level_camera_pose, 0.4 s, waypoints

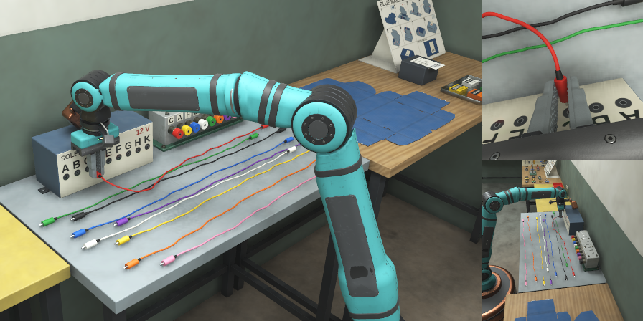R -316 797 1327, -3 100 3, -69 0 -72, 13. Camera 865, 3 49 87, 100 -6 0
R421699582497600503431500428013

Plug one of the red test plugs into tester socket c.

R419699584497600503431500428000
